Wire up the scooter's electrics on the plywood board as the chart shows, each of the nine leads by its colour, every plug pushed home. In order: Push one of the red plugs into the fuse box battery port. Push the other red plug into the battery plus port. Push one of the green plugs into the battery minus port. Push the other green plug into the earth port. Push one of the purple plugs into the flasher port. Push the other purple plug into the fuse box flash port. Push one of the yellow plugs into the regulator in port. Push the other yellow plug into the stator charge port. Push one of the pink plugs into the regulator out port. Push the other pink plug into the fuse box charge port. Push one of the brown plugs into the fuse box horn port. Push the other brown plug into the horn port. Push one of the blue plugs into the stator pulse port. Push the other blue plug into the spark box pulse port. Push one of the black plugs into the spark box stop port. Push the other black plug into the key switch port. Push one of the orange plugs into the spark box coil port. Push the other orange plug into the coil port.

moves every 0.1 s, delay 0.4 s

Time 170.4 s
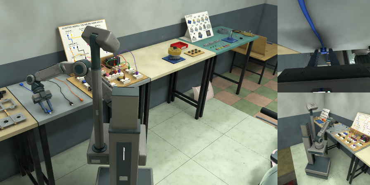C530 R368734588552564443574501567016e420667611

R498493503502500504500
R496484507504500510500
R494472513508501521500
R493464518511501530500
R494461521514502536500
R496464524516503538500
R502468529519505537500
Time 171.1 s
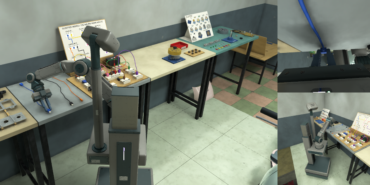C530 R367730589546570445574506568017e426661609

R508470535521506535500
R516474543524508530500
R523479552526510523500
R531486557524511509500
R536492559520511496500
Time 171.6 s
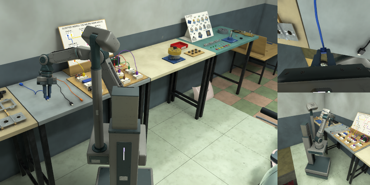C530 R365713602489593466565533569017e458637598

R537497560516509489500
R539499560514507489500
R540500560511505491500
R540501560509503494500
R540502560509501499500
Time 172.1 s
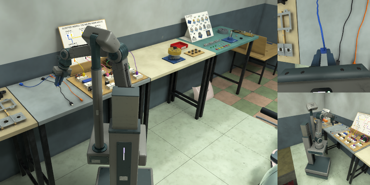C530 R378705629466594506569520570017e476632588

R539503559511501504500
R536506556514501509500
R530510552515500512500
R519518543514500512500
R507526535512500511500
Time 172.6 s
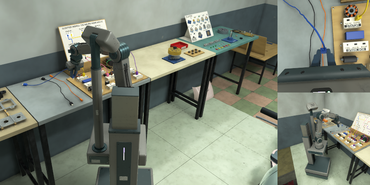C530 R397706660475593526573501568017e479631589

R490530531509500507500
R478529532506501504500
R472521530
R475512526
R483504518
